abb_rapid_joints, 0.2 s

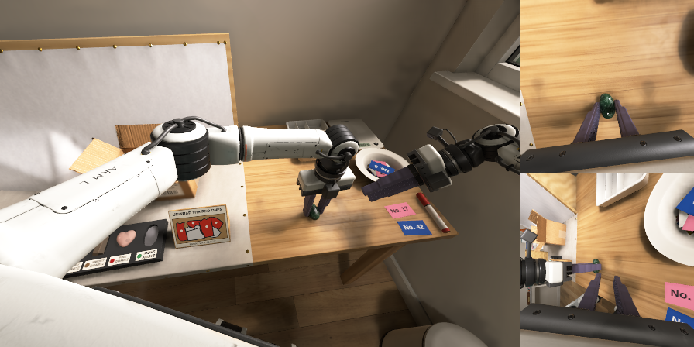R joints 76 41 -87 57 -50 82 -6, 535 -194 93, -17 69 -70, 17 -68 -71, 30. L joints 77 -2 -92 63 -101 83 92, 489 -55 18, 0 0 -100, 43 -90 0, 34. Torso joints 304. Base. Head 15 48. Camera 146 20 530, 65 17 -74, 26 -97 0
T_ROB_R: MoveAbsJ [76.3,41.5,-86.6,56.8,-49.7,81.5,-6.3], vmax, fine, tool0;
T_ROB_R: g_MoveTo 29.8;
T_ROB_L: MoveAbsJ [76.9,-2.4,-91.6,62.9,-101.3,83.2,91.6], vmax, fine, tool0;
T_ROB_L: g_MoveTo 34.1;
Set_torso [304.0];
Set_base [0.0,0.0,0.0];
Set_head [15.0,47.9];

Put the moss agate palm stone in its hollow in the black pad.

T_ROB_L: MoveAbsJ [77.2,-2.3,-91.4,63.2,-101.1,83.5,91.7], vmax, fine, tool0;
T_ROB_L: g_MoveTo 29.3;
Set_base [0.0,-0.1,0.0];
